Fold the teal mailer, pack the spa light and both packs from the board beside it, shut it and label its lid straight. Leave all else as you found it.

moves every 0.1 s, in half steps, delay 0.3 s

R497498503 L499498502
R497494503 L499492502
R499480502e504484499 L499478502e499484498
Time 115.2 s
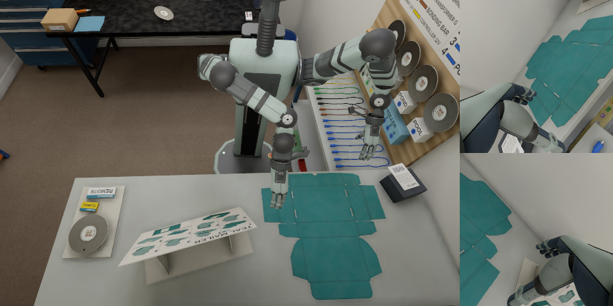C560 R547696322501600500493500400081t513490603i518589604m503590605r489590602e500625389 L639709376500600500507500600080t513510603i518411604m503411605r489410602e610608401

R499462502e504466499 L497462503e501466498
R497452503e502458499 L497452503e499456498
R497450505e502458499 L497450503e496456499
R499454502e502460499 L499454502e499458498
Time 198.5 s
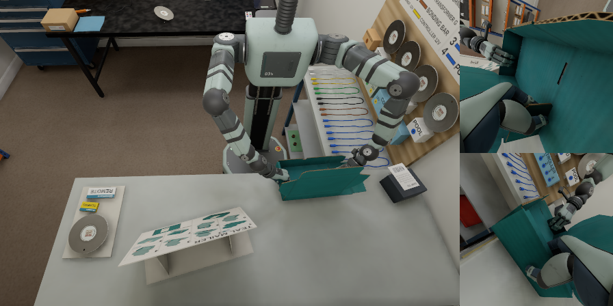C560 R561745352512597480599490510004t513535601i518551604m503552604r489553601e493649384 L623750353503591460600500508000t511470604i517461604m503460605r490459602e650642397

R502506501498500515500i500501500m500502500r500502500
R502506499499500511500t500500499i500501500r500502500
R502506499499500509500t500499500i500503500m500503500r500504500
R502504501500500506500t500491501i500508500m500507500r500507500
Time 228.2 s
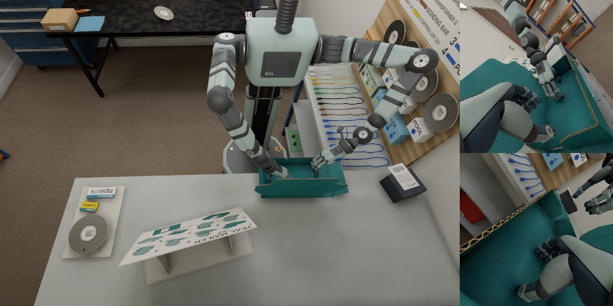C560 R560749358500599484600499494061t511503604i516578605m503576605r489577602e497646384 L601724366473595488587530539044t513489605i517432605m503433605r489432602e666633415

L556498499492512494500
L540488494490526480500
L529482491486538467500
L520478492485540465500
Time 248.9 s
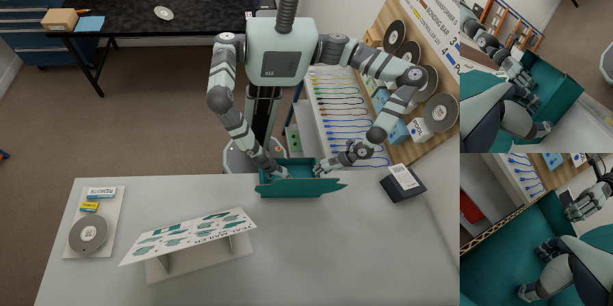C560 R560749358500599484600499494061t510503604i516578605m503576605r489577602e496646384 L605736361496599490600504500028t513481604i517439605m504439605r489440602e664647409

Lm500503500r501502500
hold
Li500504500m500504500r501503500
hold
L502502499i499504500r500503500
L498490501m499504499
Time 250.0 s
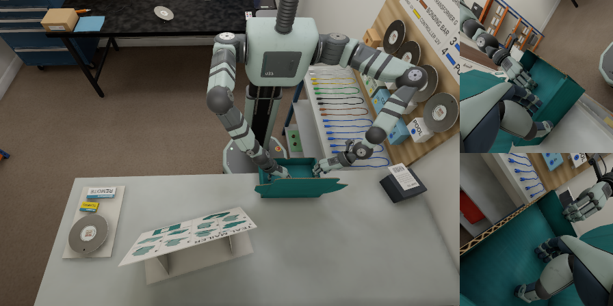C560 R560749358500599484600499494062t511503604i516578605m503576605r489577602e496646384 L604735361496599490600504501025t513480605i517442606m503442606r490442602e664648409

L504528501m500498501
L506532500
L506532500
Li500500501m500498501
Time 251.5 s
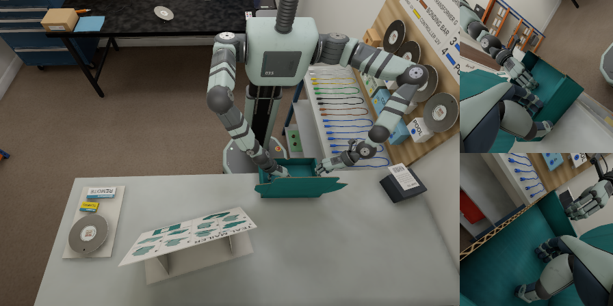C560 R560749358500599484600499494061t510503604i516578604m503576605r489577602e497647384 L606734361495599489600505501027t513480605i518441606m504440605r490441602e665647410

L492472500
Li500501500
hold
hold
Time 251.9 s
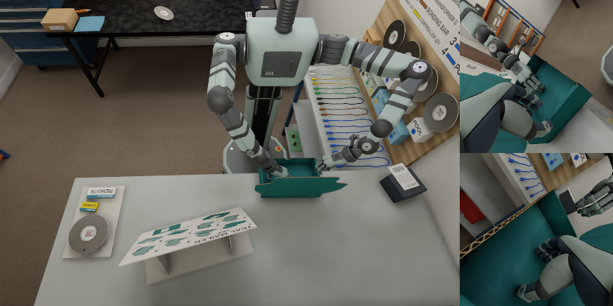C560 R560749358500599484600499494062t511503604i516578605m503576605r489577602e496646384 L605726361497599489600504501027t513480604i518440605m504440606r490441602e666643412

R487500504501500502500t502511500i501493501m501493499r500491500
R485476505501502502500t503522499i501487501m501490499
R490446503t503531495i501481500m500487499
R495424504500502500500t503530492i500482498m500488498r500495500
R495420506t499494501i500501500m500501501r500499500
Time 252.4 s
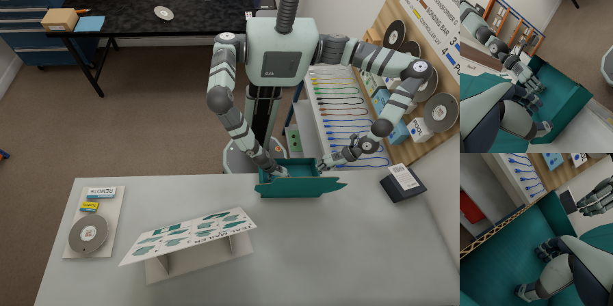C560 R559749358499599484600500494059t511505604i517578605m503575605r489575602e496646384 L605725361497599490600503501027t512480604i518441605m504441606r490441602e666642412

R491426505t499488503i500503500m500501501r500496500 L499498504
R464452505503496497500t498486505i500502501m500499502r500495500
R433478506505492496500i500496500
R411492511507488496500m500495500r500495500
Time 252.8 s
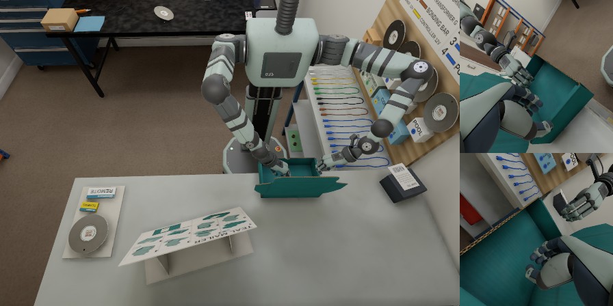C560 R558737358499599484600500492013t515535600i517558604m503562604r489567602e493633386 L604725361497599490600503501027t512480604i518441605m504441606r490441602e666642412

R405496512507488496500t501508498i500496499m500497499e429500522
R430506509505492496500t500499500i500499500
R462512505t500499500m500499500r500499500
R488508502500500500500
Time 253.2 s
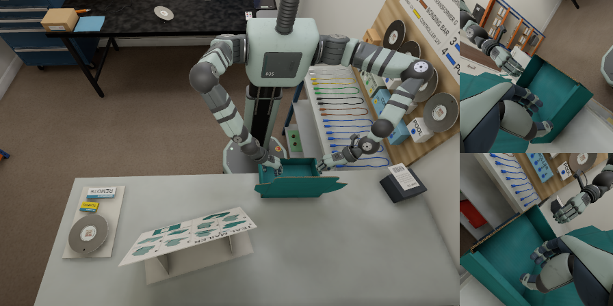C560 R548728359501599487600498496028t513520605i517560605m503562606r490562602e483627391 L605725361497599490600504501027t512480604i518441605m504441606r490441602e666642412

hold
Rt500499500
hold
R497500503
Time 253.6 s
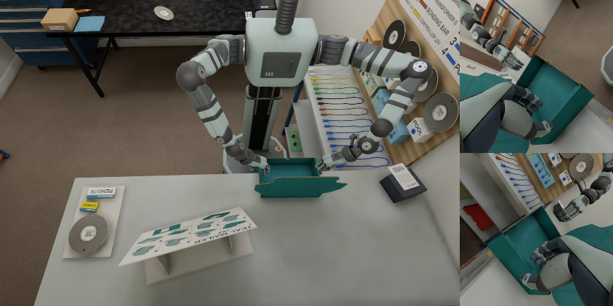C560 R535729361504599490600496501025t513521604i517559605m504559605r490560602e475628393 L604725361497599490600503501027t512480604i518441605m504441606r490441602e666642412

hold
R499500504 L499496504
L500494506
hold
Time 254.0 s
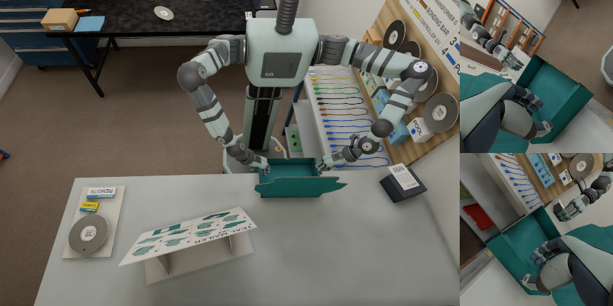C560 R536729360504599490600496501027t513520604i517559605m504559605r490560602e475628393 L605725361497599490600503501027t512480604i518441605m504441606r490441602e666642412

hold
hold
hold
hold
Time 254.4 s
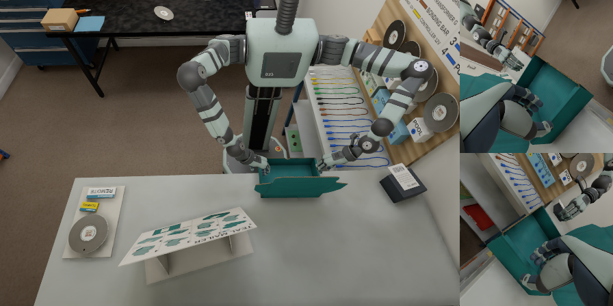C560 R536730361504599490600496501027t513520604i517559605m504559605r490560602e475628393 L605725362497599490600503501027t512480604i518441605m504441606r490441602e667642413

R497498505 L499498504
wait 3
R496510501
R496522499500502500500
R498528501 L499500502
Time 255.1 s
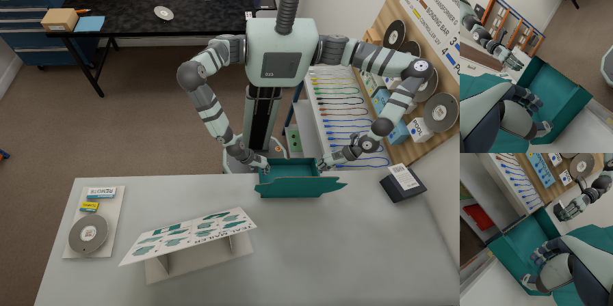C560 R536729361504599490600496501027t513520604i517559605m504559605r490560602e475628393 L605725362497599490600503501027t512480604i518441605m504441606r490441602e667642413

R499526502
R497524503
R492526502i501503501
Ri501504502
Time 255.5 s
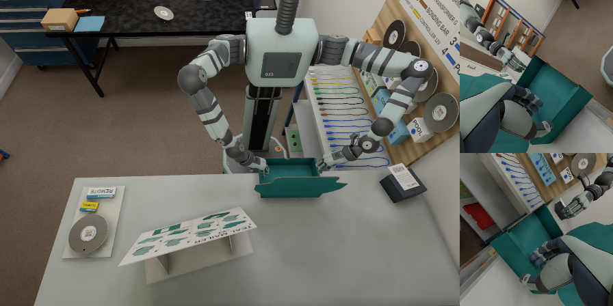C560 R536733361504599490600496500026t513520604i517558605m504559605r490560602e475631392 L605725362497599490600503501027t512480604i518441605m504441606r490441602e667642413

Ri501505502
R490524503i501506503
Ri501507503
hold
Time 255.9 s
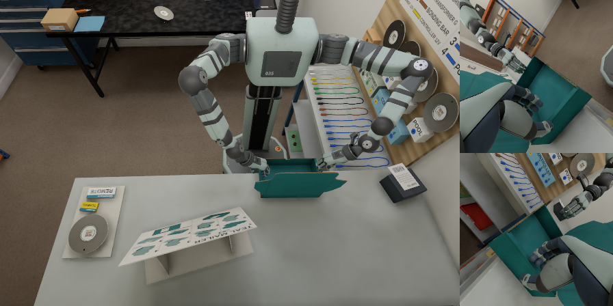C560 R536734360506599489600494500024t513520604i517555603m504558605r490560602e475633391 L605725362497599490600503501027t512480604i518441605m504441606r490441602e667642413

Ri501508503
Ri501509503
R490520503t500498500i501511503m500502500r500501500 L498498501t500502500i500498500m500499500r500498500
R490494503t500495500i500516502m500505500r500505500 L498492501t500505500i500495500m500495500r500495500
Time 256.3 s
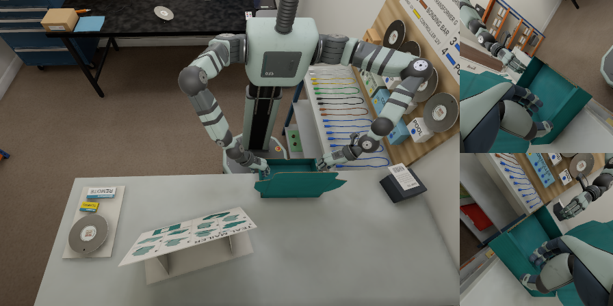C560 R536733360506599489600494500025t513520604i518556604m504559605r490560602e475633391 L605725362497599490600503501027t512480604i518441605m504441606r490441602e667642413

R493468504t500491500i500521500m500508500r500508500 L498486499t500508500i500492500m500492500r500491500
R499454502t500489500i500516498m500510500r500511500 L498486501t500511500i500490500m500490500r500489500
R499460504500504500500t500488500i500507498m500511500r500511500 L498490507500496500500t500512500i500489500m500489500r500489500
R498478507501512498500t500490500m500510500r500510500 L492494507501486504500t500511500i500490500m500490500r500490500
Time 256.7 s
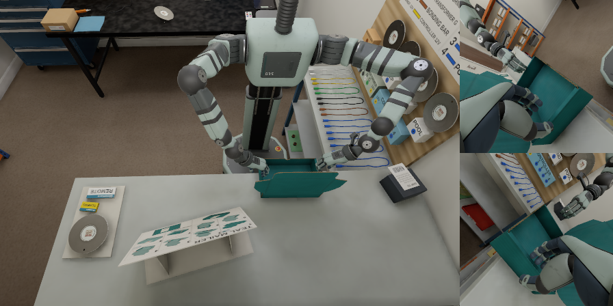C560 R535732360504599490600496500034t512517604i518567607m503562605r490562602e475631392 L605724362497599490600503501032t512483605i518438605m504438606r490438602e667642413

R494492508505522496500 L483498505504476505500t500507500
R491500505509536495500 L476504505508466506500
R491502505512548492500 L470506505511454509500
R490500509514558490500 L464506507514444510500
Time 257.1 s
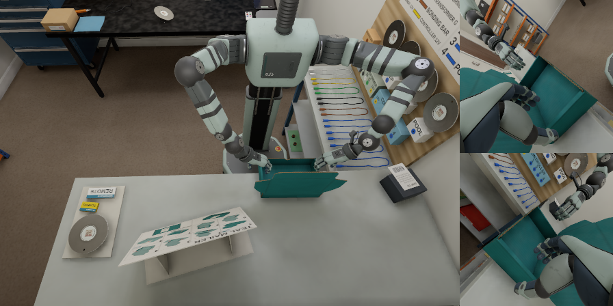C560 R535725361505599491600495494058t512505605i518577605m503574605r489575602e474626394 L603722362496599491600505508057t512496605i518426606m504426606r490425602e668641415

R489500512515564487500e462518514 L459506508514436512500
R487500512517570486500 L459506510517430514500
R487500512517572486500 L457506511517428514500e491520486
R486500510517572486500 L457506509517430514500
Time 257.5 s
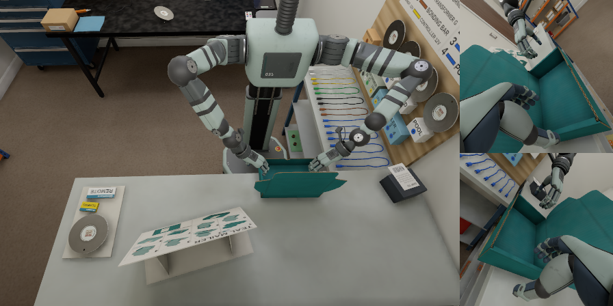C560 R533726362509600498589491456061t512503605i518577605m503576605r489577602e468627397 L596724363491600498589509544061t512498605i518424605m504424606r490423602e669644416

R488500510517570488500 L461508508517430514500
R488500510515562489500 L464506507514436512500
R490502509514556490500 L465506509512444511500
R492502509510546493500 L471504507509456510500
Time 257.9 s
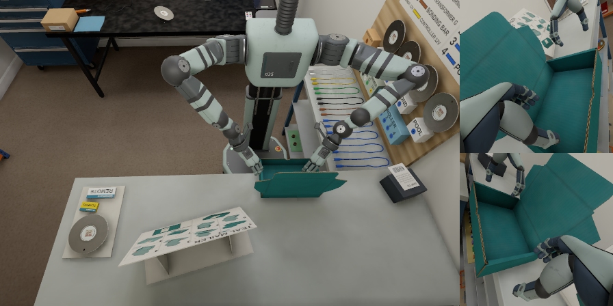C560 R531726365520598503552492415061t512503605i518577605m503576605r489577602e462629400 L587725365481598504552507585061t512498605i518424605m504424606r490423602e668648413

R494500508506534494500 L478502505506466506500
R497498505503518497500 L489500505503480503500
hold
hold
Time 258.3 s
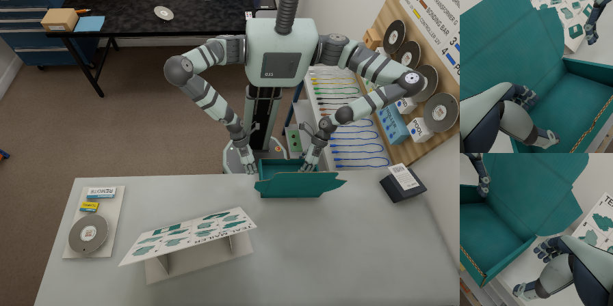C560 R529726366528596503518498402061t512503605i518577605m503576605r489577602e465628398 L580726366472596503519502598061t512498605i518424605m504424606r490423602e660647404

hold
hold
L498500501
B500497500
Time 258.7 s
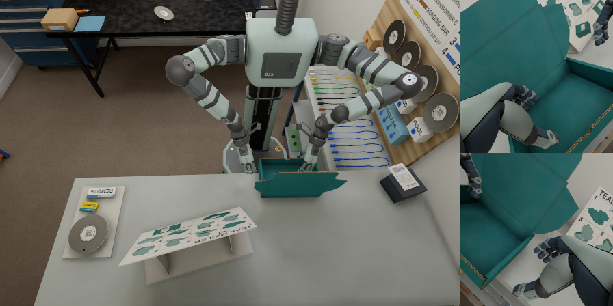C560 R529726366529596502510499401061t512503605i518577605m503576605r489577602e466627398 L579727367471596502510501599061t512498605i518424605m504424606r490423602e656646401

B500493501
B500488502
B500483502
B501478502
B501473503
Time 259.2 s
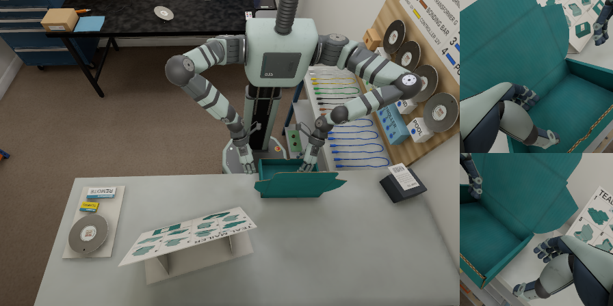C560 R528726366529596503511499401061t512503605i518577605m503576605r489577602e465627398 L578727367471596502510501599061t512498605i518424605m504424606r490423602e655646401

B501468504
B501464505
B501460505
B500455505
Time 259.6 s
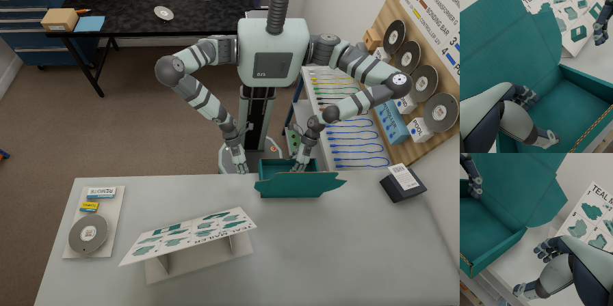C560 R520726366529596503512499401061t512503605i518577605m503576605r489577602e456627397 L569727367471596502510501600061t512498605i518424605m504424606r490423602e646646402

B501452506
B501449507
B501445507
B501442507
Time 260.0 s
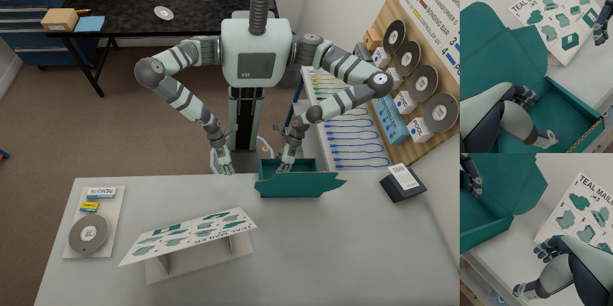C560 R504726365529596503513499401061t512503605i518577605m503576605r489577602e440627395 L554727367471596502508501600061t512498605i518424605m504424606r490423602e630647403

B502439507
B502436507
B501434508
B501433508
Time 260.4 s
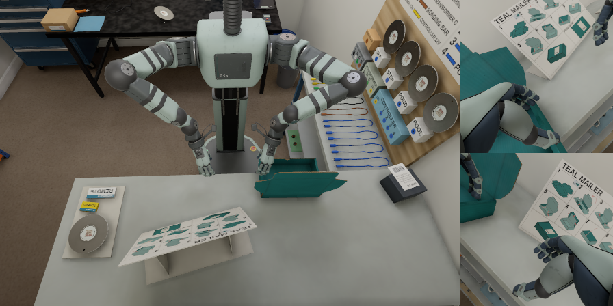C560 R482726363529596504515499401061t512503605i518577605m503576605r489577602e417627392 L532727366471596501506501600061t512498605i518424605m504424606r490423602e607647404

B502432508
B502430509
B502430509
B502429509
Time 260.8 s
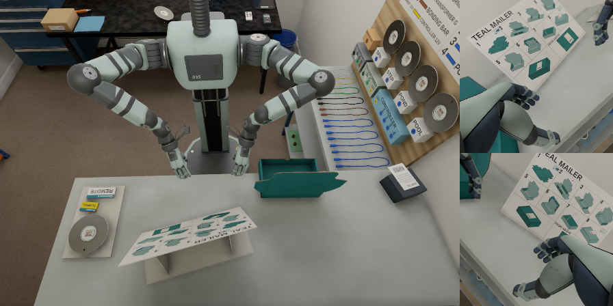C560 R456726361529596505518499402061t512503605i518577605m503576605r489577602e391627388 L505727365471596500504501600061t512498605i518424605m504424606r490423602e580647405

L499498502 B502429508
B501429508
B501431508
B502432509
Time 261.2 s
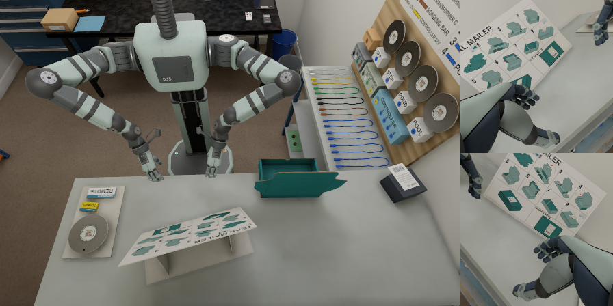C560 R428726357529596505520499402061t512503605i518577605m503576605r489577602e362627383 L477727363471596500501501600061t512498605i518424605m504424606r490423602e551647404

B502433509
B501435508
B501437507
B502439507
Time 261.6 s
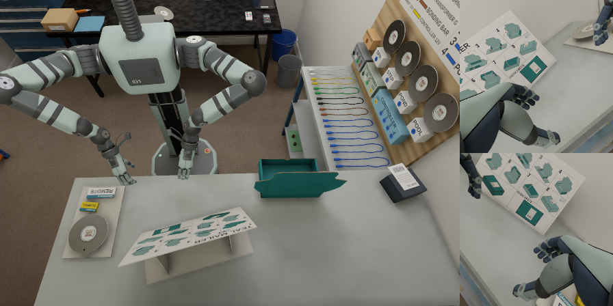C560 R400726353529596506523499403061t512503605i518577605m503576605r489577602e333627377 L449727360471596499498501600061t512498605i518424605m504424606r490423602e522646403

B502442507
B501445507
B501449506
B501452506
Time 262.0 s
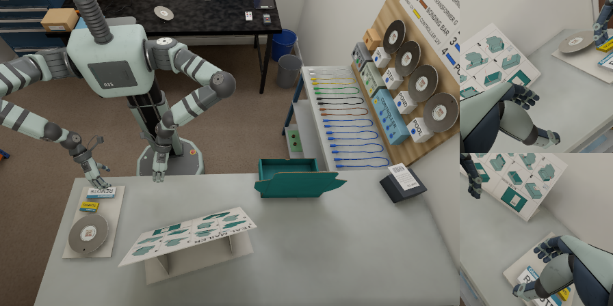C560 R375726349529596507525499403061t512503605i518577605m503576605r489577602e308627371 L424727357471596498496501600061t512498605i518424605m504424606r490423602e496646402

B501456505
B501460505
B501465504
B500469504
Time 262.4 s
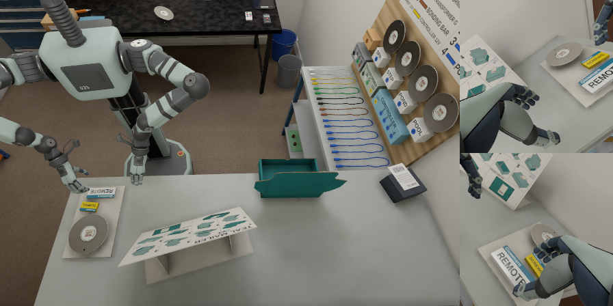C560 R356726345529596507527499404061t512503605i518577605m503576605r489577602e287627365 L405727354471596498494501600061t512498605i518424605m504424606r490423602e474646400

B500474504
B501479503
B501483502
B500488501
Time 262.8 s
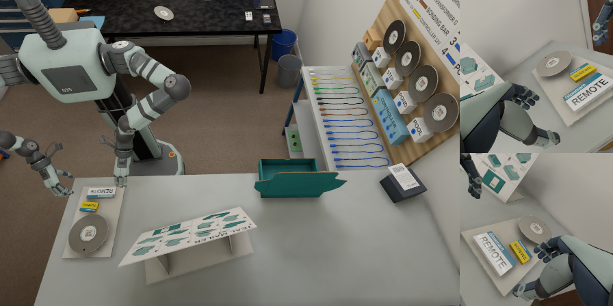C560 R341726342528596508528499404061t512503605i518577605m503576605r489577602e272627362 L390727351471596497493501600061t512498605i518424605m504424606r490423602e459646399

B500494501
hold
hold
hold
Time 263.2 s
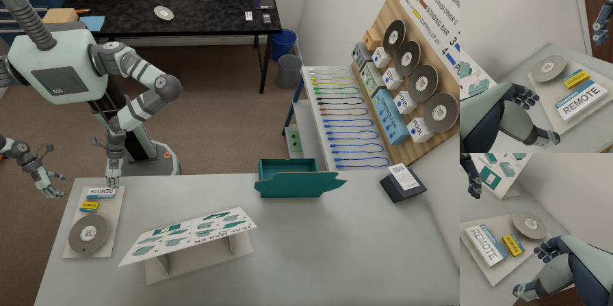C560 R333726340528596508529499404061t512503605i518577605m503576605r489577602e265627359 L382727350471596497492501600061t512498605i518424605m504424606r490423602e452646398

hold
hold
R502500466500496500500 L501500475500496500500
R507502429500492500500 L504500446500492500500
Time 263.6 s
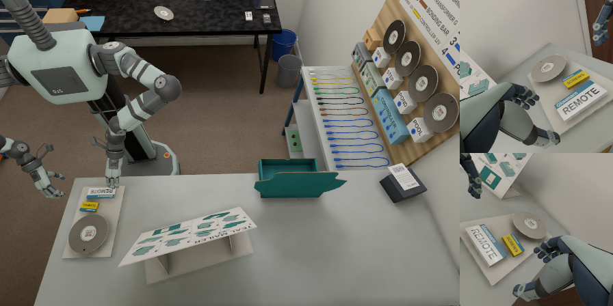C560 R333726340528596508529499404061t512503605i518577605m503576605r489577602e265627359 L382727350471596497492501600061t512498605i518424605m504424606r490423602e452646398

R512504402500488500500 L508502424500488500500
R516506388500488500500 L511504413500486500500
R517508386500488500500 L510506411498486501500e467508468
R516508388499486498500 L509508414498488501500e464514465
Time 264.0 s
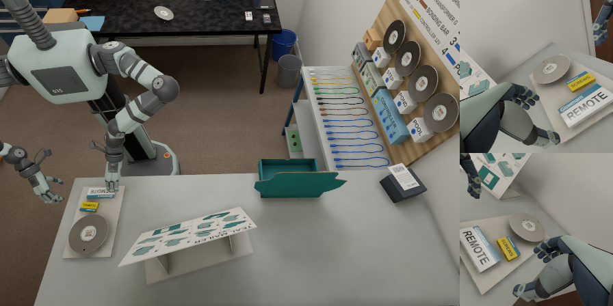C560 R334726333528596509532499405061t512503605i518577605m503576605r489577602e266628359 L383727344471596496489501599061t512498605i518424605m504424606r490423602e450646396

R518510388498486499500 L511512413500488500500e459520462
R518516388498488501500 L510514411500486500500
R516516401500490500500 L509516422498488501500
R513512421499492498500 L508514437498490499500
